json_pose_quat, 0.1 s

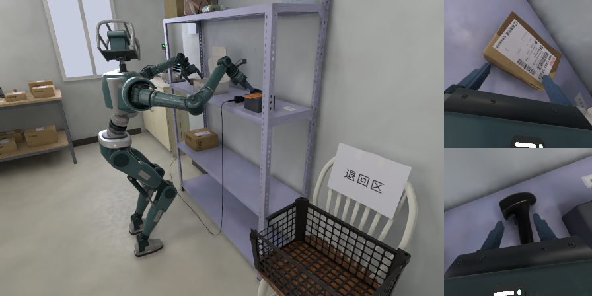R 625 -404 1098, 70 -12 -71, -15 -99 1, 62. L 597 242 1072, 60 18 -78, 54 -81 23, 110. Base. Camera -317 -1678 1406, 47 79 -40, 85 -52 -3
{"right": {"position": [0.625, -0.404, 1.098], "rotation": [0.035, 0.922, -0.069, 0.380], "gripper": 0.062}, "left": {"position": [0.597, 0.242, 1.072], "rotation": [0.015, 0.891, 0.309, 0.332], "gripper": 0.110}, "base": [0.000, 0.000, 0.000]}

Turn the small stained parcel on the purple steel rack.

{"right": {"position": [0.626, -0.404, 1.098]}, "left": {"position": [0.599, 0.243, 1.059], "rotation": [0.011, 0.893, 0.309, 0.327]}}
